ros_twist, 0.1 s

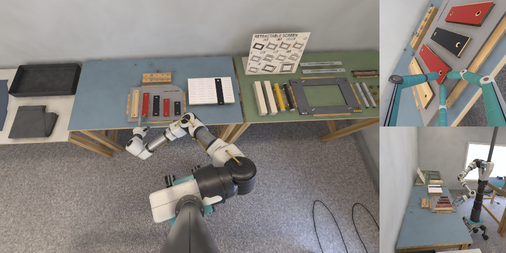R 589 150 42, 82 -23 -53, -52 11 -85, 21, tips 0 -16 200, 14 8 200, -15 9 200. Base. Camera 29 -18 1134, 34 -11 -93, -30 -95 0

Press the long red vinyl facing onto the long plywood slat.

twist: {linear: {x: 0.183, y: -0.049, z: 0.005}, angular: {x: 0.00, y: 0.00, z: 0.00}}
gripper: {position: 0.021}
thumb: {thumb_x: 0.000, thumb_y: 0.000, thumb_z: 0.000}
index: {index_x: 0.000, index_y: 0.000, index_z: 0.000}
middle: {middle_x: 0.000, middle_y: 0.000, middle_z: 0.000}
cmd_vel: {linear: {x: 0.000, y: 0.000}, angular: {z: 0.00}}
